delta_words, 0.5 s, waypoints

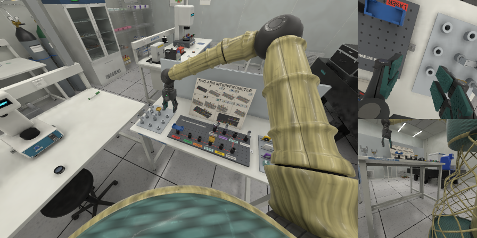R -61 544 654, 0 100 -1, -92 1 40, 62. Base. Camera 1558, 0 71 71, 100 0 0

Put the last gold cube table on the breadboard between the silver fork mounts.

R left 91 down 5 away 73 tipaway 1 B500500500
